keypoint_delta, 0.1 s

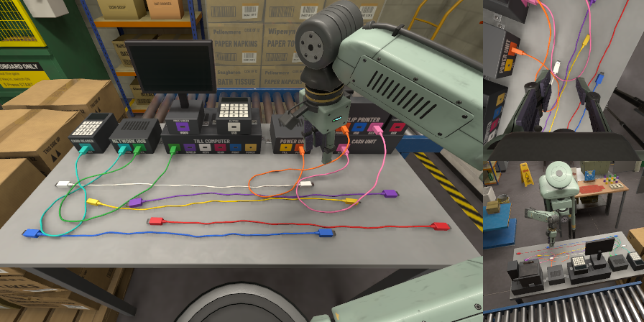R 182 320 359, 24 97 9, 34 1 -94, 42. Base. Head 0 45. Camera 496, 0 71 71, 100 0 0

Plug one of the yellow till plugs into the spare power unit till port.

R555524492515501492494500486 B500500500
